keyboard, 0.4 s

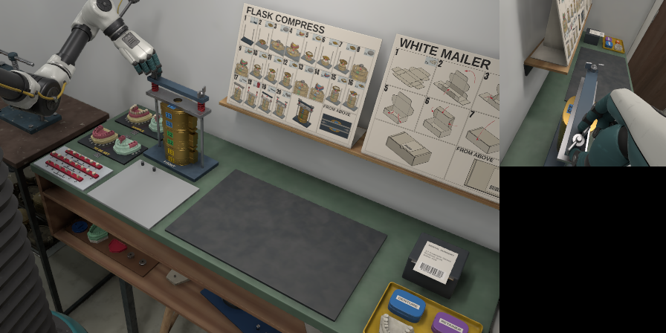R -253 650 1336, 27 92 29, 73 0 -68, 13, tips 12 26 124, 16 66 125, 7 44 72, -10 40 65, -21 39 58. Base. Camera 934, 3 59 80, 100 -5 0

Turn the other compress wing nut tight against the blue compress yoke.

> d2 r13 w1 k9 q40 j3 z3 middle 0 0 1 ring 0 0 1 little 0 0 1
